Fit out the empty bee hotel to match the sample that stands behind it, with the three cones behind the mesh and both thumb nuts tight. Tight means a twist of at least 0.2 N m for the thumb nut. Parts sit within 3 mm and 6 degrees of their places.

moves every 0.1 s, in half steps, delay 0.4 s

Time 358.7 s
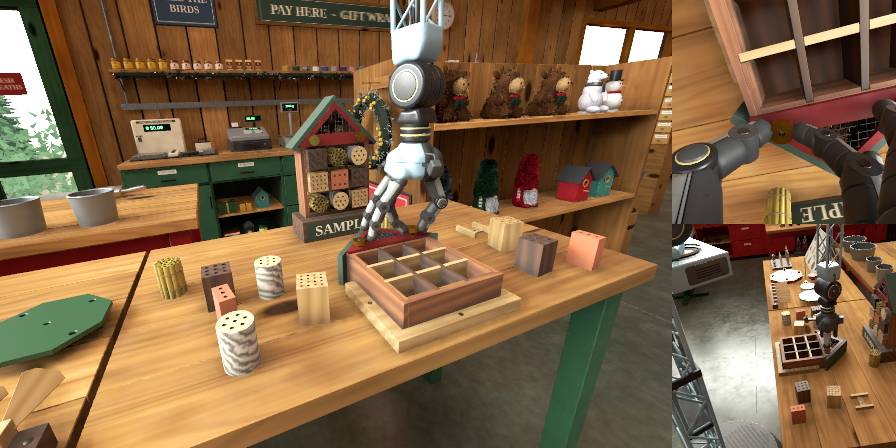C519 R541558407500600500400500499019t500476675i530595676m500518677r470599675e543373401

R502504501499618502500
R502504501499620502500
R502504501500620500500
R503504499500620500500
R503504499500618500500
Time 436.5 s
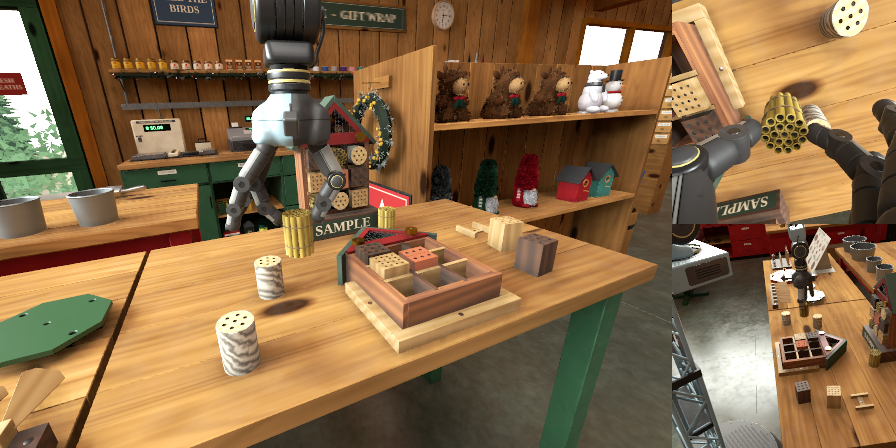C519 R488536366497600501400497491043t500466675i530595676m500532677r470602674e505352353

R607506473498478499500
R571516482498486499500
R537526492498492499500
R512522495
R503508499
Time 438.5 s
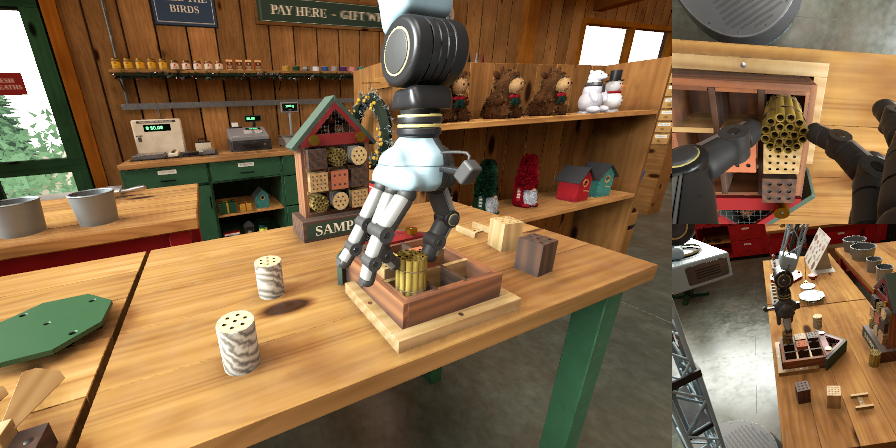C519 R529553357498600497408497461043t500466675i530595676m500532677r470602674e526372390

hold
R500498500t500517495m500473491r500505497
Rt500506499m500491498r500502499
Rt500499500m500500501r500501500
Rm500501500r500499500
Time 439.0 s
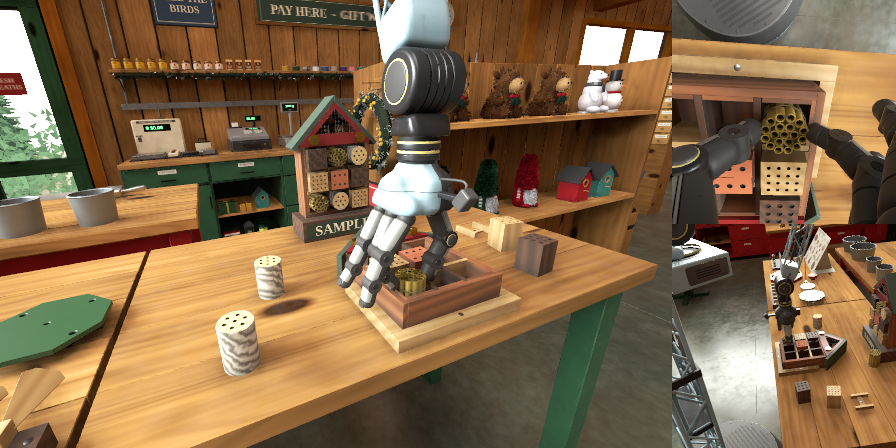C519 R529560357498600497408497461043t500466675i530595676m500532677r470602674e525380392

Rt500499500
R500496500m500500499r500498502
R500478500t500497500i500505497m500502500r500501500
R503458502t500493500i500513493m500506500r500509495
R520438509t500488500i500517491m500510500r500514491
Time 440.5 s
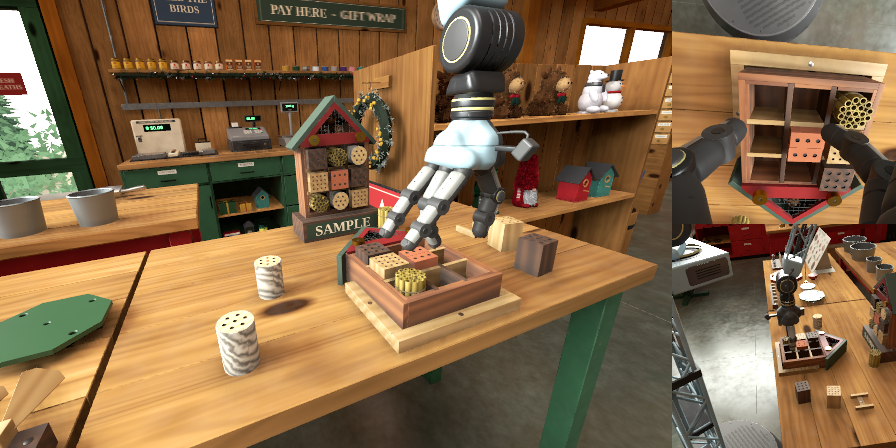C519 R554548369497600497409496458077t500449676i530624658m500549678r470622659e551367403

R612502555
R603502550501498498500
R588504543503498499500
R563510531
R538516518500498500500
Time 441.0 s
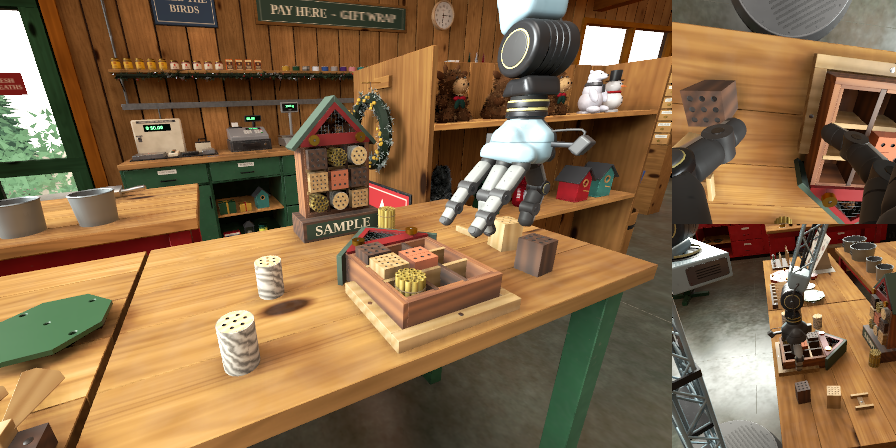C519 R582549383497600497410496456077t500449676i530624658m500549678r470624657e581367412

R515512506
hold
hold
R500500500
hold
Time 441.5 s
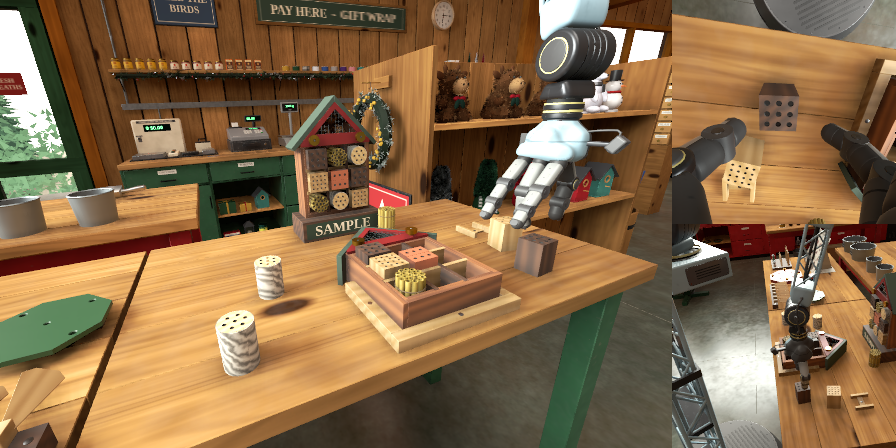C519 R602551392497600498411496454078t500449676i530625657m500549678r470624657e601367414

R500510500t500504500m500496500
R501530498503502499500t500505500m500495500
R501546498t500505500m500495500e497550517
R500550500t500505500m500495500e497554517
R502538501t500505500m500495500e496544511
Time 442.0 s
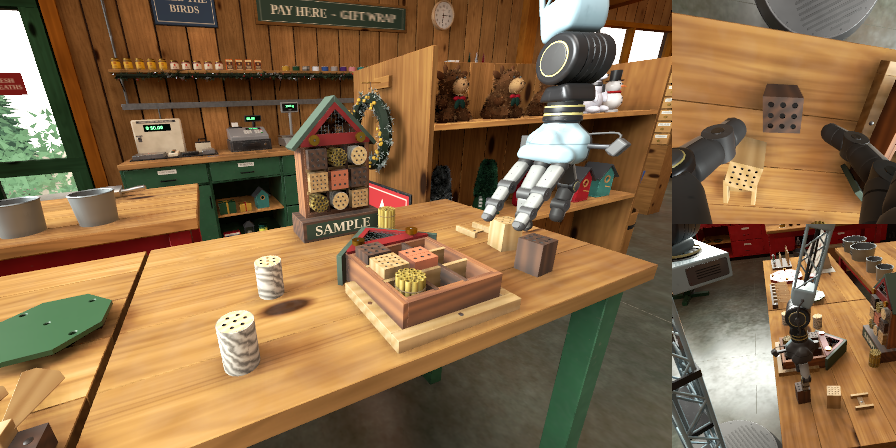C519 R602551393497600498411496454078t500449676i530625657m500549678r470624657e602368414

R500524500t500505500m500495500e496528507
R500510500t500505500m500495500e501512503
Rt500505500m500495500e502502501
Rt500505500m500495500
Rt500505500m500495500
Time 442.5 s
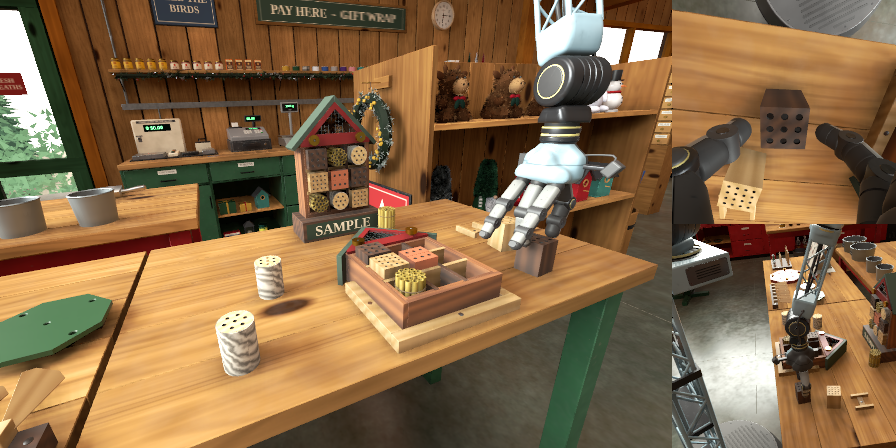C519 R603561393497600499411497455065t500455676i530625657m500543678r470624657e601378418

Rt500505500m500495500
Rt500505500m500495500
R500500500t500501500m500499500
Rt500508498i500498501m500487496r500497503
R500496500t500516495i500495504m500474491r500495504
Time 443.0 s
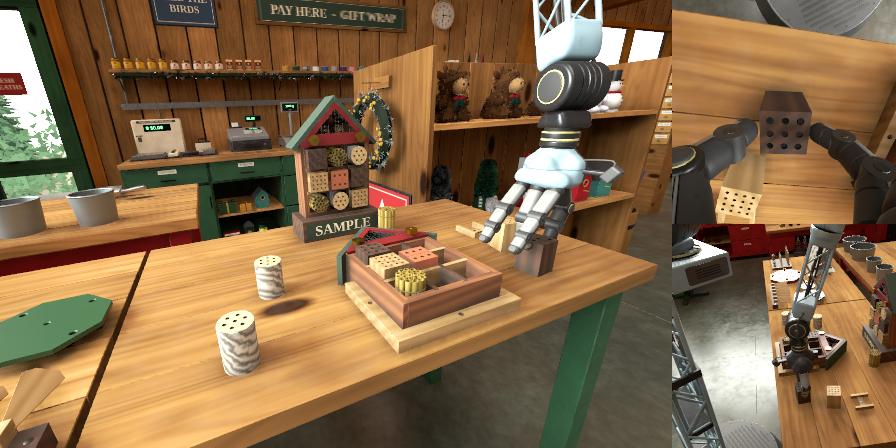C519 R603562393497600499411497455051t500461676i530625657m500536678r470624657e601380418

R500476500t500523493i500493506m500465487r500492506
R500450500i500492506r500492506
R500416500t500523493i500492506m500466488r500492506
R497392498500496500500i500492506r500492505e502386457
R480388495498482499500i500492505r500492505e481382449
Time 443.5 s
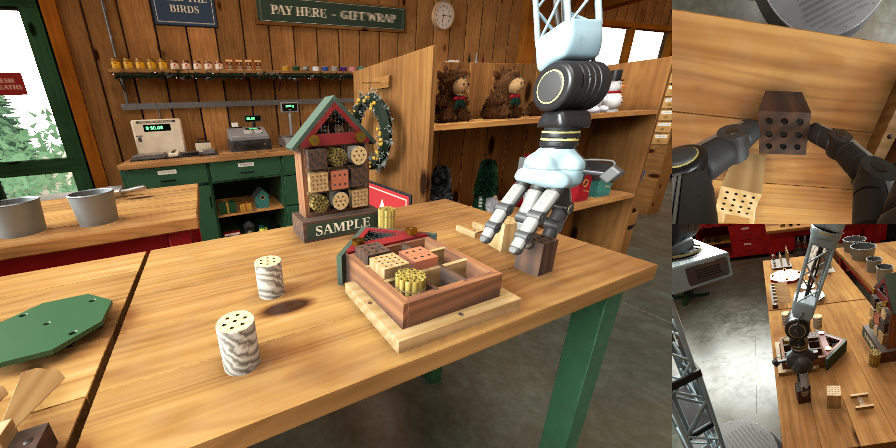C519 R603562393497600499411497455045t500465675i530621660m500532677r470620660e601380418

R458404489498466499500i500492505r500492505
R430444484498446499500i500492505r500493504
R414482484501432498500i500492505r500493504
R406504482501426498500i500492504r500493504
R405506481498424499500
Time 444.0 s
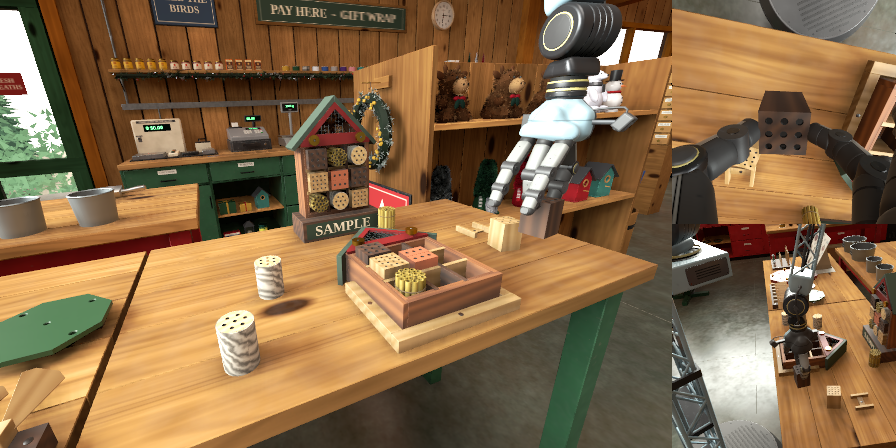C519 R600539392498600499415497448044t500465675i530609669m500532677r470608668e600358410

R406504479498424499500i500496502r500494503
R406504482500424500500i500497501e380504459
R406504482500426500500e388504454
R409504481498426499500e395504450
R413502481498430499500e405502448
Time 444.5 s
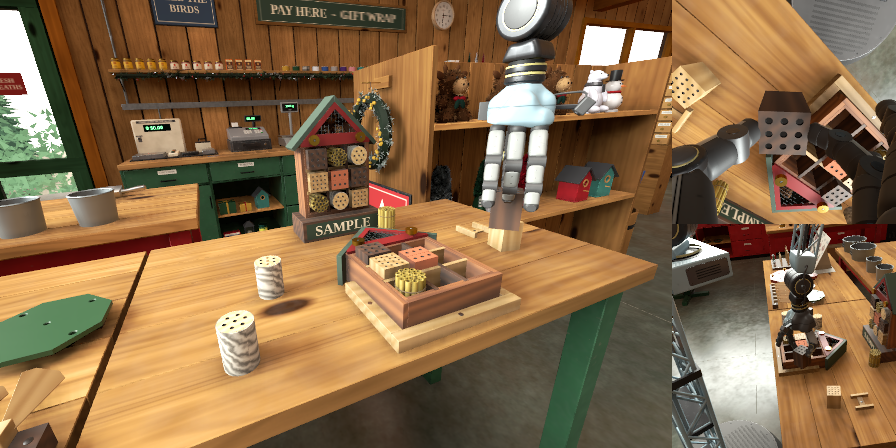C519 R579535388499600498459498409044t500465675i530598675m500532677r470598674e571351403

R421506484500438500500e422504456
R444516488499456502500e442516473
R471526494499476502500e460528488
R489520498e480522498
R497508501502498501500e493510500
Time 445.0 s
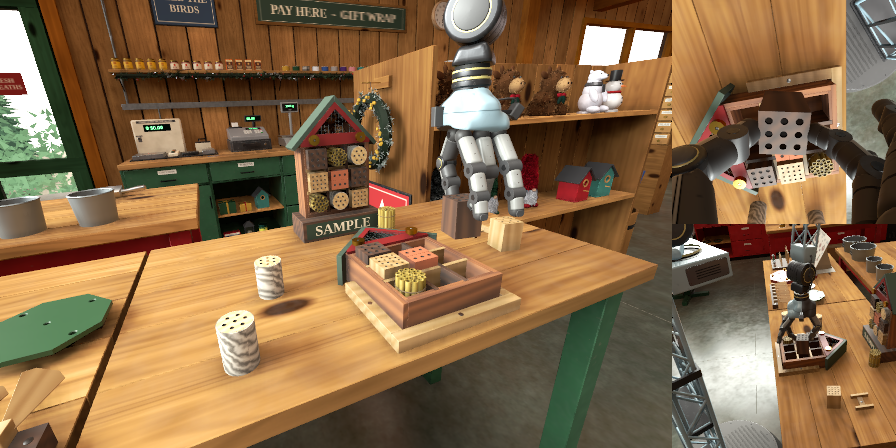C519 R558536383501600497517497402044t500465675i530595676m500532677r470595676e543352391

hold
hold
hold
R501516498
R503532499
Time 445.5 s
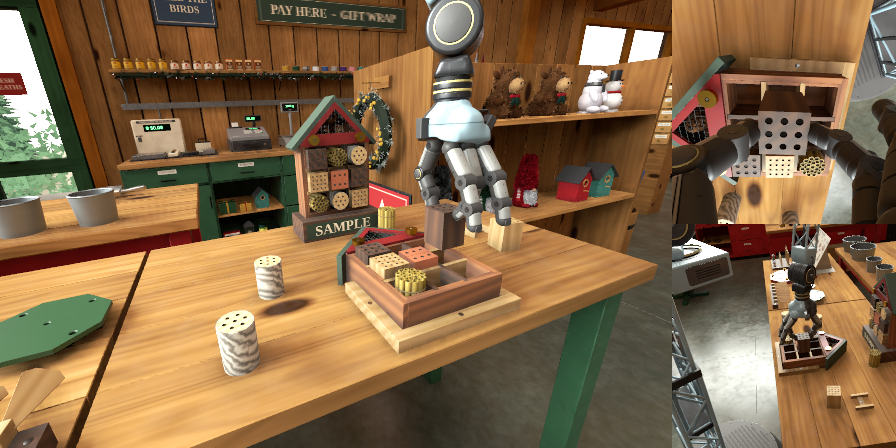C519 R550540382501600497538497408044t500465675i530595676m500532677r470595676e534356388

R503540499501498503500
R502534501
R500534500500500500500
R500538500
R500546500
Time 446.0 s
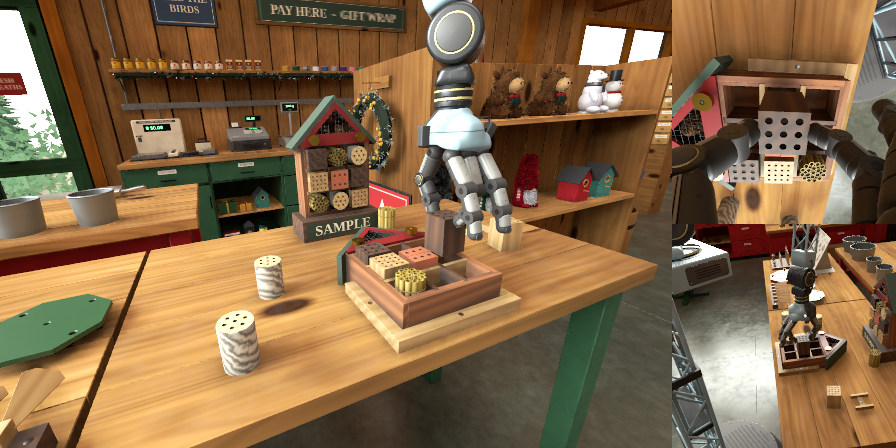C519 R551544382501600497538497408044t500465675i530595676m500532677r470595676e532360388

R502550501
R500544500
R500532500
R498514499
R501504498
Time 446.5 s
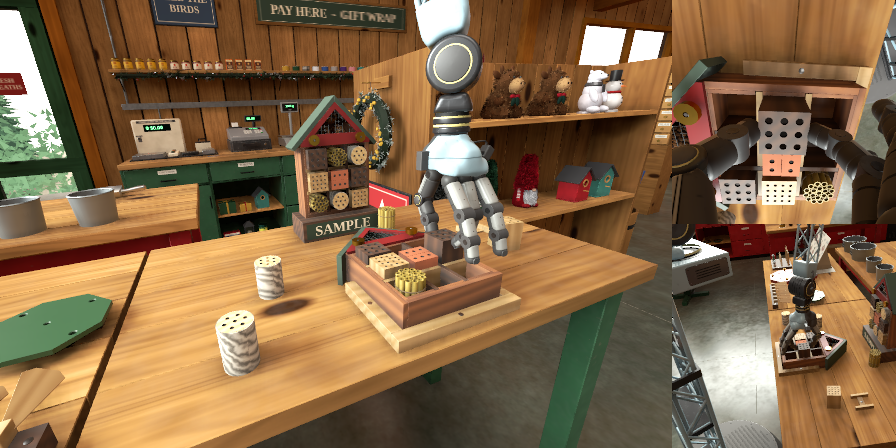C519 R551555382501600497538497408044t500465675i530595676m500532677r470595676e528370391

hold
hold
Rt500512497m500482495
R500500500t500499500m500499500
Rm500501500
hold
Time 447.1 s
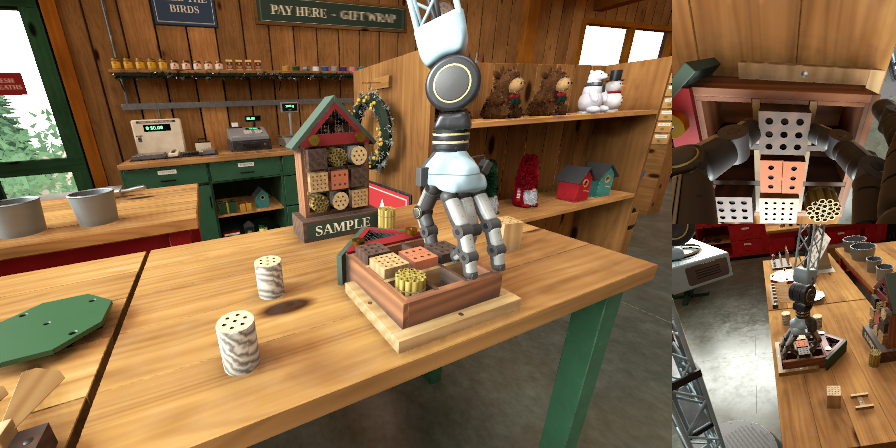C519 R551560382500600497538498408044t500465675i530595676m500532677r470595676e526378392

Rt500499500
R501496498m500500499
R501478498t500495500i500502499m500504500r500502499
R496456500500502500500t500490500i500515492m500509500r500514493
R477438500500516500500t500487500i500520489m500512501r500520489
R449434500500534500500t500489500i500519488m500511500r500516490
R419456499500554500500i500514490m500507500r500515489
R399484498500566500500i500510492r500511491
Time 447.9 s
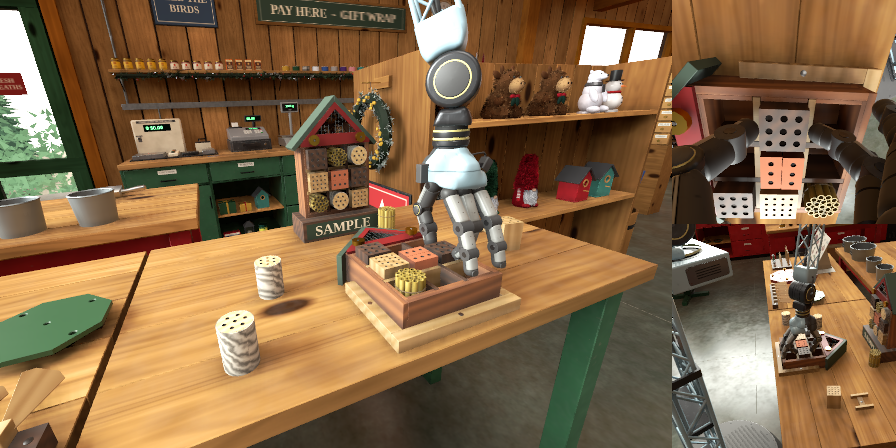C519 R551559382501600497538497408051t500462675i530595676m500536677r470595676e526376391

R390502498500572500500i500507494r500508493
R389504499500574500500r500504497
R392504499500574500500i500502498
R392504499500572500500
R390504498500572500500
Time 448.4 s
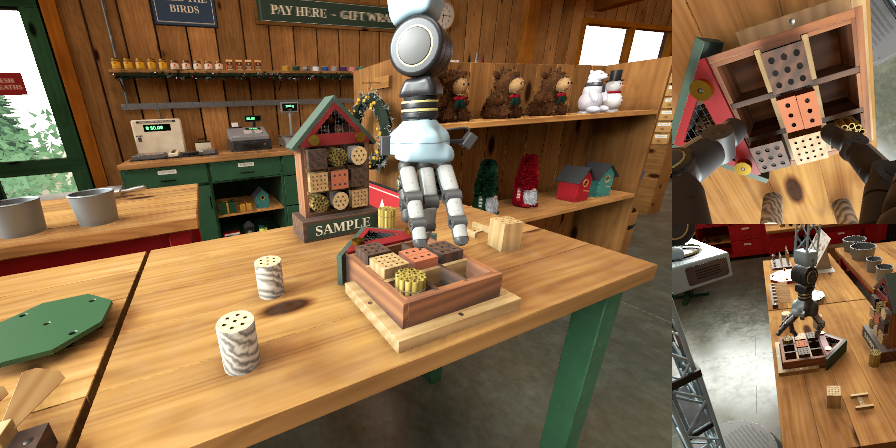C519 R534547382500600498499498400077t500449675i530621660m500549678r470621659e528362386

R390502498501572503500
R390502498501572503500
R392502499499572502500r500500499
R390502497499572502500e439518431
R393502497499572502500r500501499e436520423
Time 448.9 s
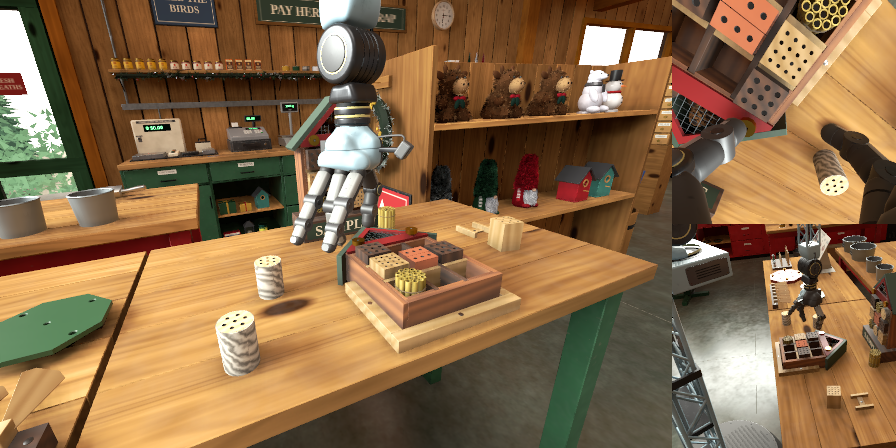C519 R506548381499600499438498421077t500449675i530624657m500549678r470624657e517363377

R397502497499566502500e437524421
R409504500500560500500e447526429
R437512500502542501500e461528452
R463518499502524501500e478526475
R486512501501510503500e491516495
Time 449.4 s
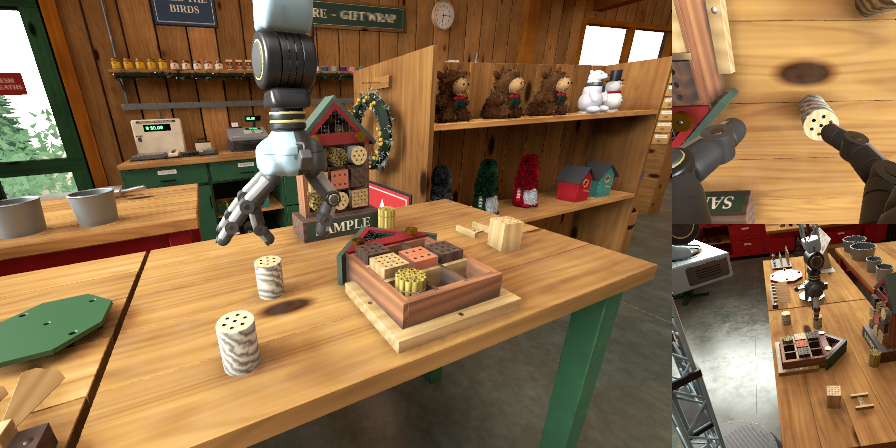C519 R479549381498600499403497474077t500449675i530624657m500549678r470625656e503367362

Re499506502
hold
hold
hold
R501522498t500504500m500496500
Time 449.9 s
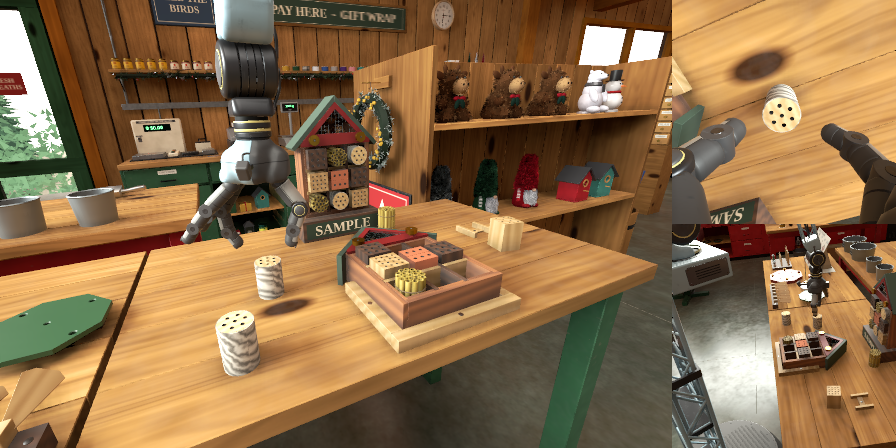C519 R467552381497600500400497502077t500449675i530624657m500549678r470625657e494373350

R503542499t500505500m500495500
R503554499t500505500m500495500
R499546502t500505500m500495500
R500532500500500500500t500505500m500495500
R503516499t500505500m500495500
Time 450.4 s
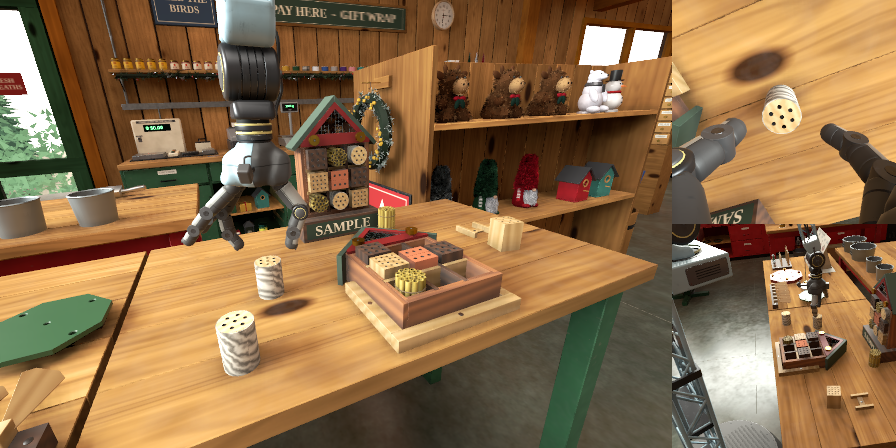C519 R467554380497600500400497501074t500450675i530624657m500548678r470625657e494374351

R500504500t500505500m500495500
Rt500504500m500495500
R500500500t500505500m500495500
Rt500504500m500495500
Rt500504500m500495500
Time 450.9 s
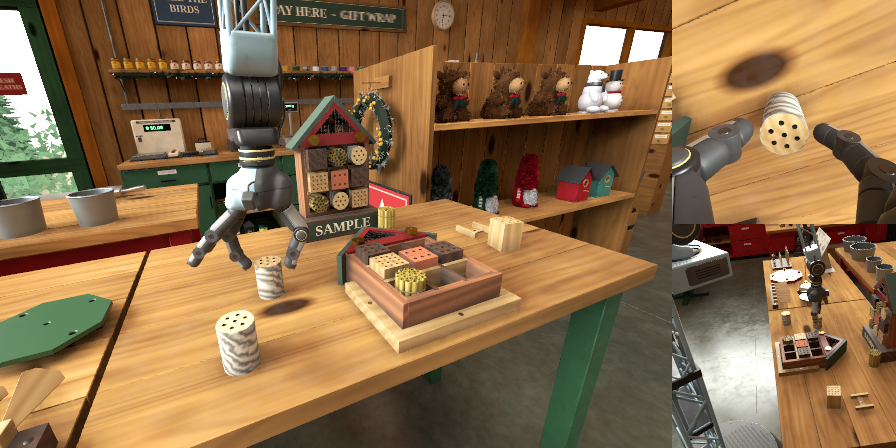C519 R467563380497600500400497501060t500457675i530624657m500540678r470625657e492383353

Rt500504500m500496500
Rt500504500m500501500
Rm500495499r500499501
Rt500511498i500497503m500481495r500494505
R500488500t500519495i500494505m500468489r500493506
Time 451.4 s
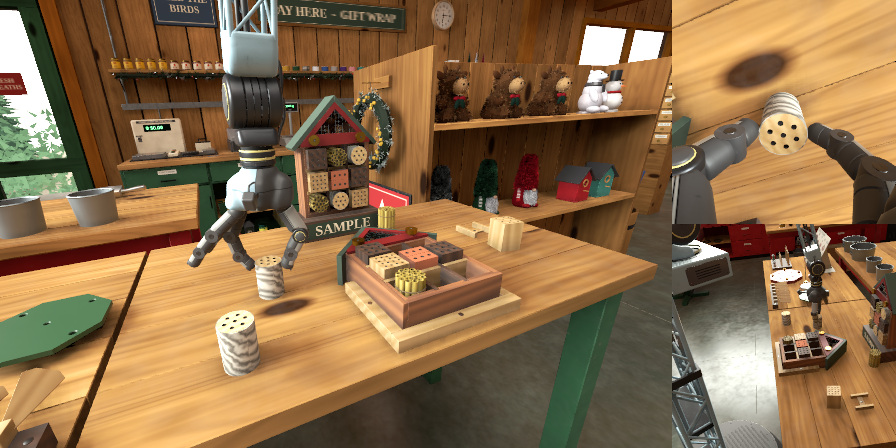C519 R467563380497600500400497501049t500462676i530624657m500534678r470625657e492383354

R500466500t500522493i500492506m500465487r500492506
R500432500t500524493i500492506m500465487r500492506
R500402500t500524492i500492506r500492506
R508388502501506498500i500492505r500492505
R523390504499520497500i500492505r500492505
R544418508499540497500i500492505r500492505
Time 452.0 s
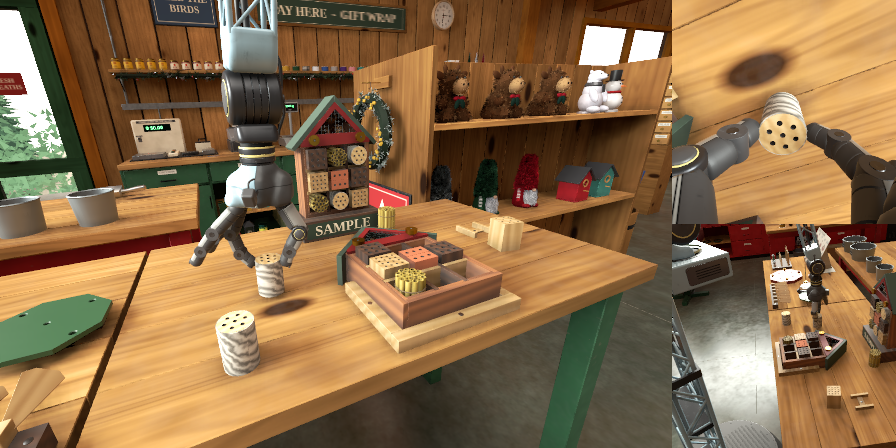C519 R467560380497600500400497501043t500464676i530619661m500531677r470618662e493381353

R566458514498560499500t500523493i500493504r500492505
R580492515497570498500i500493504r500492505e514482511
R582504518497574498500i500493504r500492504e514492520
R579502516499574497500e516494524
R581502516499574497500i500494503e520492528
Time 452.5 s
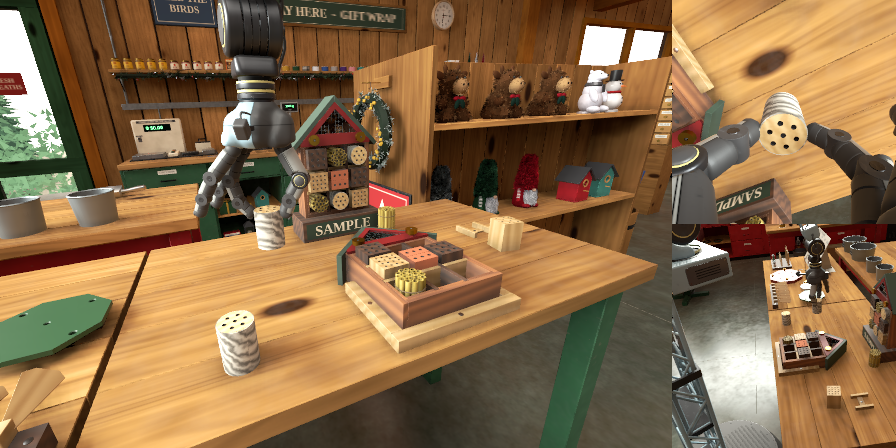C519 R471536381497600501401497515043t500465675i530607669m500531678r470606670e498358347

R581502516499574497500e525492533
R581504516499572497500e529494541
R580502515499572497500e534492545
R583502517501572498500e537492547
R581502516500574500500e547492558
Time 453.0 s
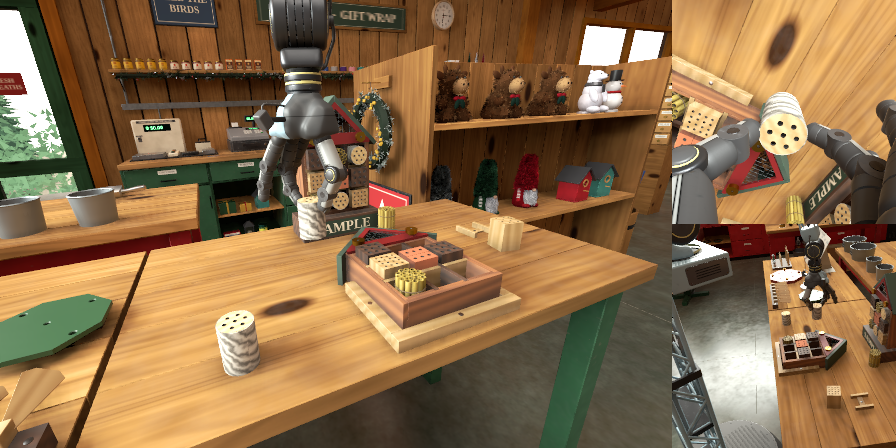C519 R491535385499600501429499571043t500465675i530598675m500531678r470596676e504355353

R581504516500574500500e561492569
R571502514501564498500e562492564
R554500511501546498500e550496548
R536500505500532500500e533496531
R530500504500528500500e508502510
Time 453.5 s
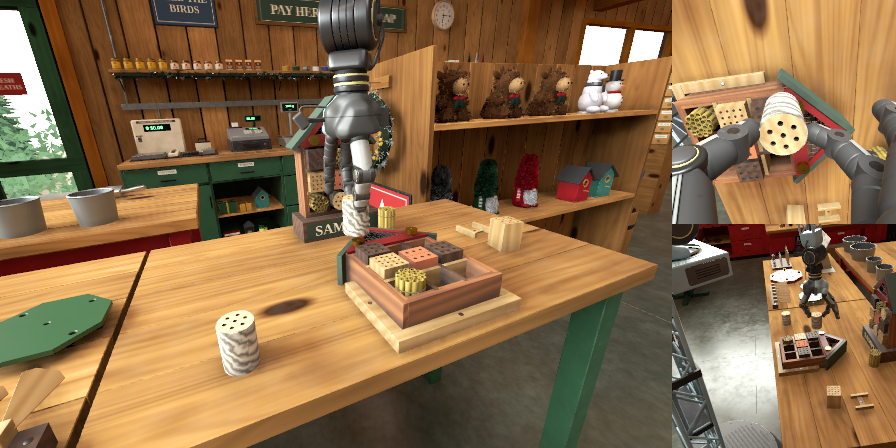C519 R511536389501600501486499599043t500465675i530595676m500531678r470596676e513353365

R532502505500528500500e486504489
R540502507500536500500e478508482
R558502511503554499500e490508494
R571502514503566499500e506508510
R575502514503566499500e516506521
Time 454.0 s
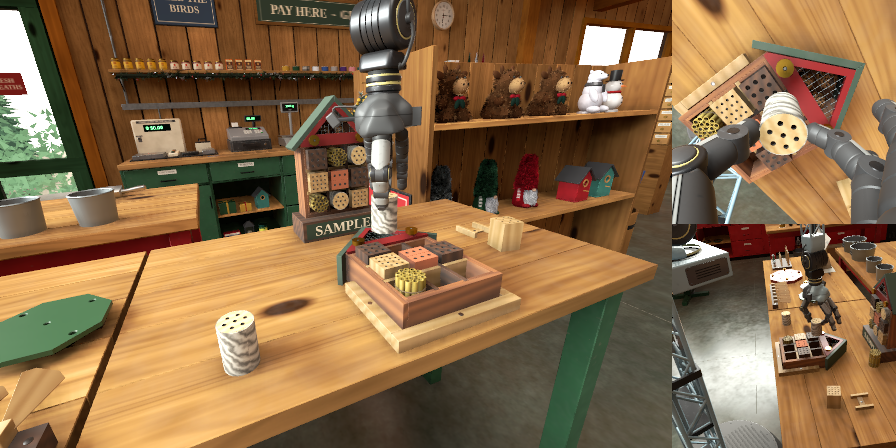C519 R525536392502600501528498596043t500465675i530595676m500531678r470596676e525351377

R560508512503554499500
R538520506503534499500
R520526502500516500500
hold
hold
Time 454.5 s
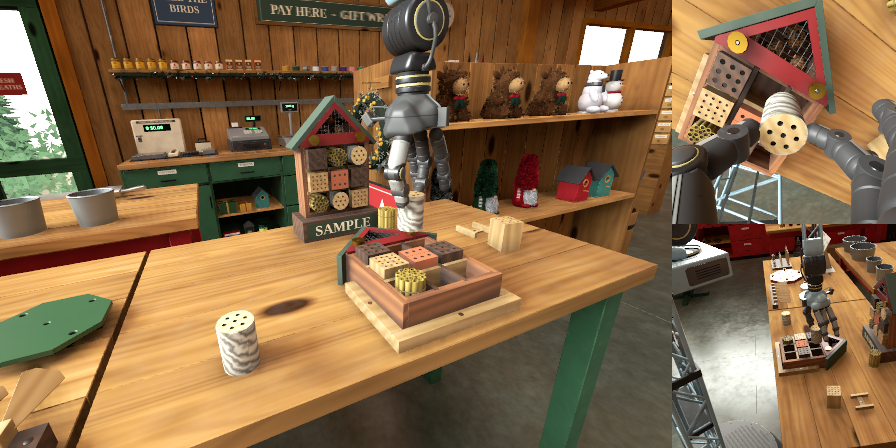C519 R539537395502600502568497574043t500465675i530595676m500531678r470596676e524353377

hold
hold
hold
R500500500500502500500
R502508501
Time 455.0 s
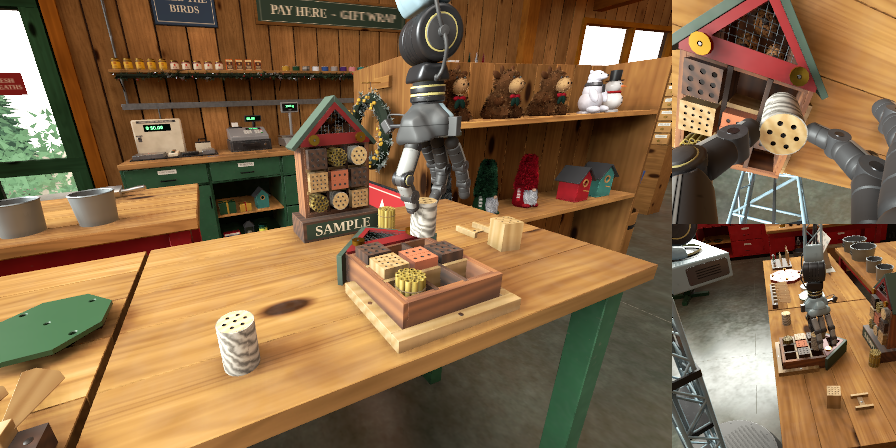C519 R545540396503600502579497562043t500465675i530595676m500531678r470596676e523358379

R502524504500502500500
R502536504
R501536503
R500532500
R498534499
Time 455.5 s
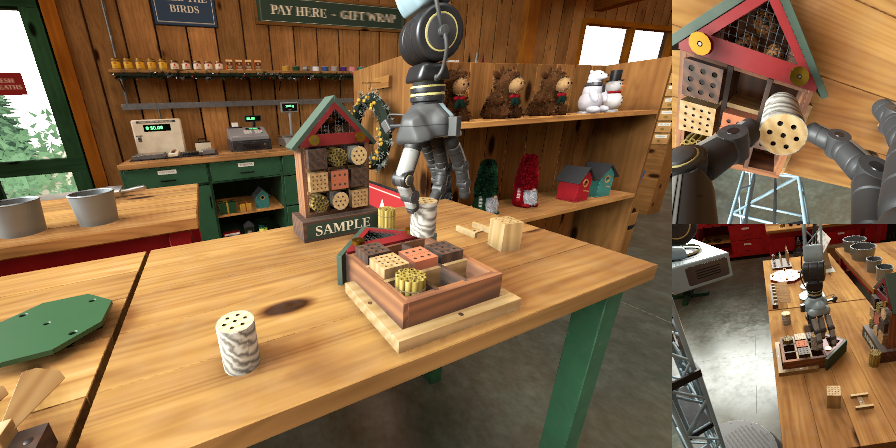C519 R544541396503600502579497561043t500465675i530595676m500531678r470596676e522358379

R500540500
R502548501
R500548500e480552502
R500540500e488544505
R501526498e490528501
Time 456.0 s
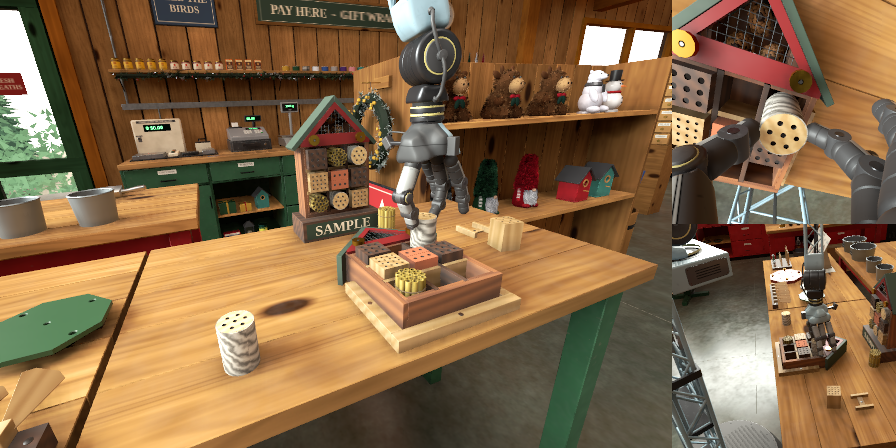C519 R545550396503600502579497561043t500465675i530595676m500531678r470596676e517368380

Re492514498
hold
hold
hold
Rt500513496m500480494r500499500
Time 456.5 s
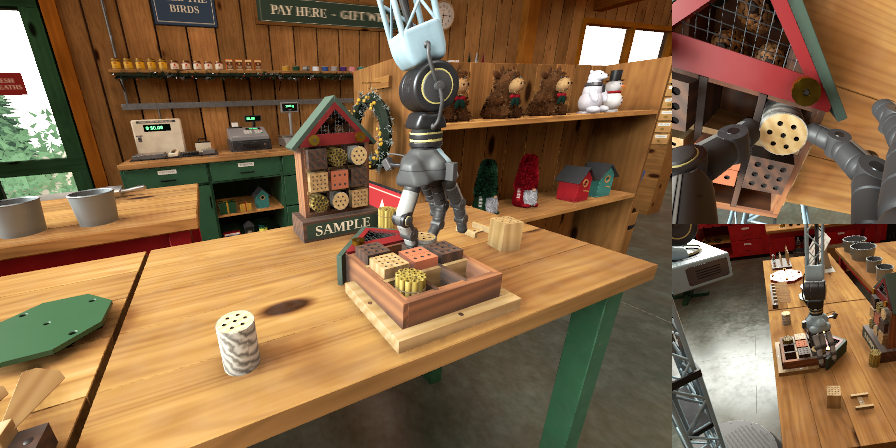C519 R545560396503600502579497561043t500465675i530595676m500531678r470596676e513380381

R500500500t500501500m500498500r500499500
Rt500499500m500501500r500501500
Rr500501500
R500500500t500499500
R500496500m500500499
R500476500t500496500m500504500
R503454502500502500500t500491500i500514493m500509500r500514492
R527436514500508500500t500488500i500517491m500512500r500517490
R559436526498514499500t500488500i500517490m500512500r500520488
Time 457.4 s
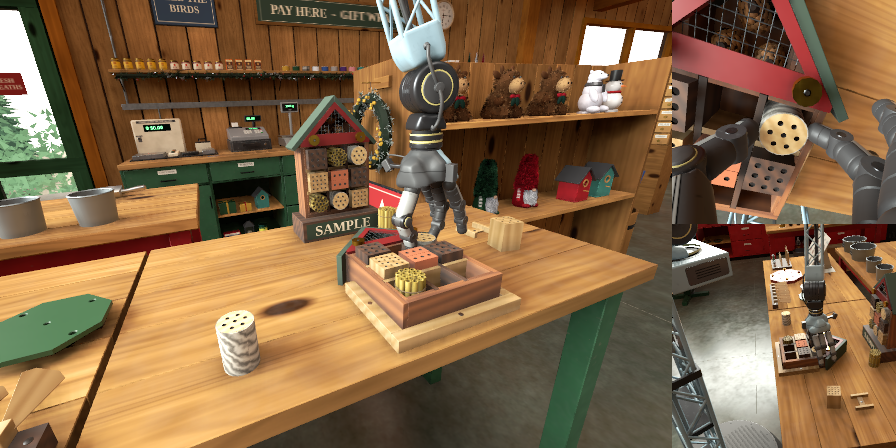C519 R545560396503600502579497561047t500463676i530595676m500534678r470596676e513380381

R593460543498520499500i500516489r500515489
R613488553500524500500t500496500i500513490r500511491
R624504557500528500500i500509493r500505496e605508578
R622506556499528502500r500508493e622504581
R624504557499528502500i500504496r500505496e620504571
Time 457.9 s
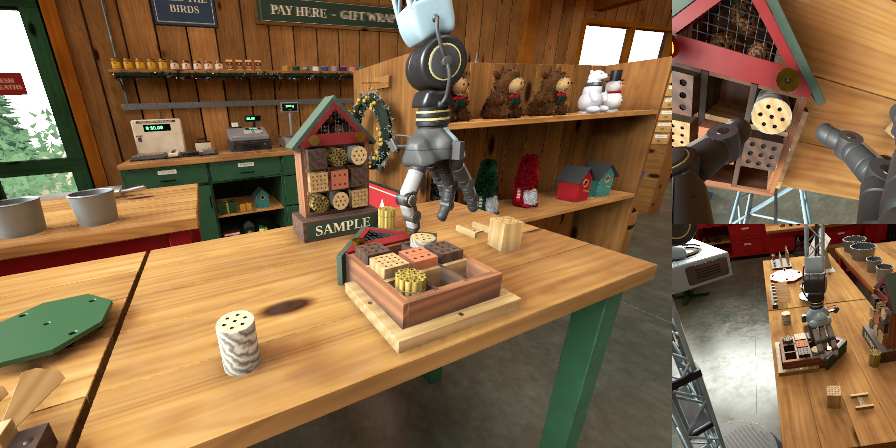C519 R548551398503600502581496558066t500454676i530608669m500543678r470609668e520368383

R621504555500528500500i500503498r500502498e598512554
R611504552500526500500i500502498e592512545
R601506546500524500500e597508541
R577512534500518500500e577510531
R548518521501510498500e542520520
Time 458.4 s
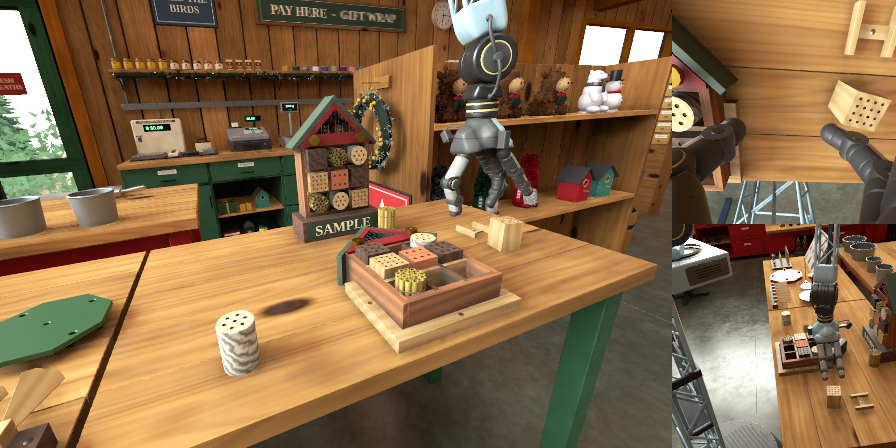C519 R580548412503600501593497537077t500449676i530623659m500549678r470624657e547368402

R517514510
hold
hold
hold
hold
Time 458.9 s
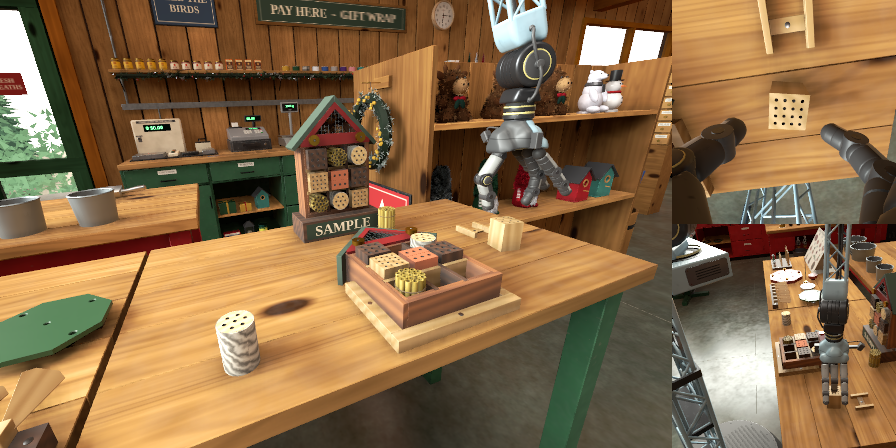C519 R602551422503600500598498520077t500449676i530625657m500549678r470624657e567371411

hold
R500520500t500502500m500499500
R502540501502502501500t500505500m500495500
R500552500
R500544500t500505500m500495500
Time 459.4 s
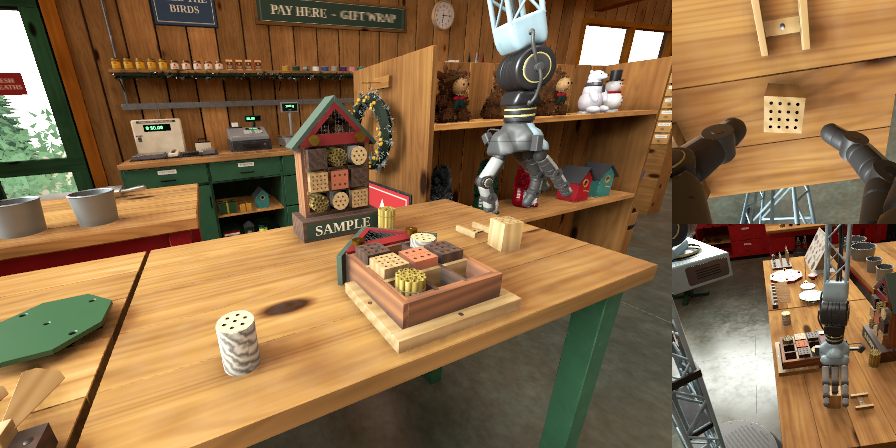C519 R602552423503600500598497519077t500449676i530625657m500549678r470624657e567372411

R500530500500500500500t500505500m500495500
R500516500t500505500m500495500
Rt500505500m500495500
R500502500t500505500m500495500
Rt500505500m500495500
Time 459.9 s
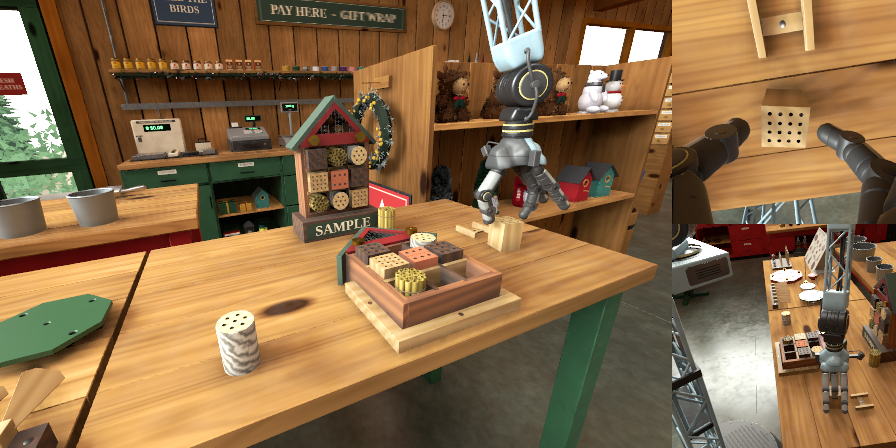C519 R602560423503600501598497519068t500453676i530625657m500545678r470624657e565381413

Rt500505500m500495500
Rt500505500m500495500
Rt500505500m500495500
Rt500505500m500501500
Rt500504499i500499501m500493498
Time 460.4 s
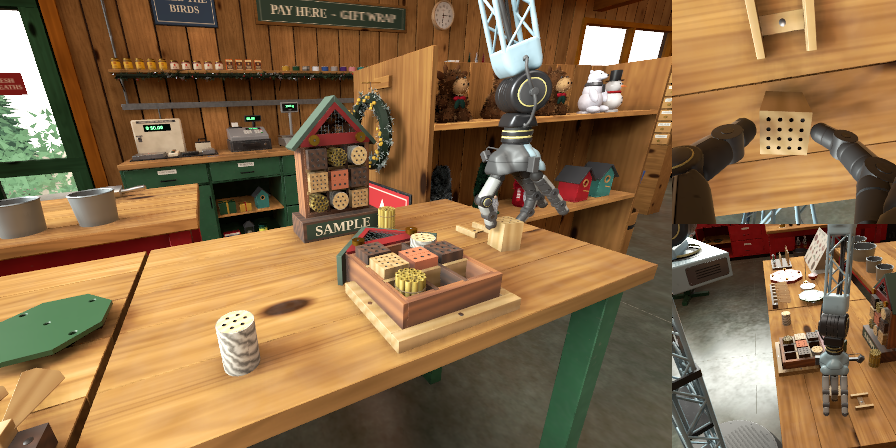C519 R602563423503600501598497519055t500460676i530625657m500537678r470624657e565383414

Rt500512497i500494505m500479494r500495505
R500488500t500520494i500493506m500466489r500493506
R500466500t500522492i500492506m500465487r500493506
R500434500t500524492i500492506m500465487r500492506
R501406498i500492506r500492506
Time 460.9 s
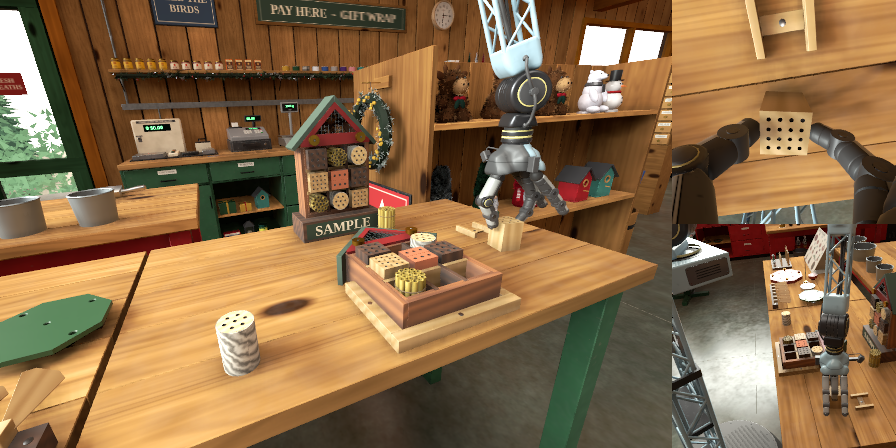C519 R602563423503600501598497519047t500465676i530624657m500534678r470624657e565383414

R494390490i500492505r500492506
R480390474500496500500i500492505r500492505
R460416453500494500500i500492505r500493504
R444458434498492499500i500492505r500495503
R435492422497492501500i500492505r500494503e424492467
